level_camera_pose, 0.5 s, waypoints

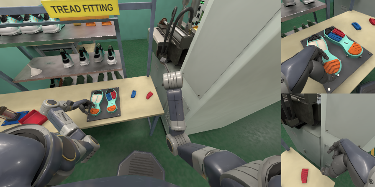R 173 430 419, -23 87 44, 89 1 45, 32, tips 15 14 124, 15 80 126, 6 43 74, -10 40 66, -22 39 59. L -362 625 332, 48 86 -14, -10 -11 -99, 33, tips 15 -14 125, 15 -80 126, 7 -43 74, -10 -41 66, -21 -39 59. Base. Camera 1505, 0 79 61, 100 0 0
R543608355477587544589501545032t500500500i500500500m500500500r500500500l500500500 L410656333548586486490489401033t500500500i500500500m500500500r500500500l500500500 B500500500

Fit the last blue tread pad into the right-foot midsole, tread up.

R543607355477586544589501545033m500500499 L410655330548586486490489401033i500501500r500501500
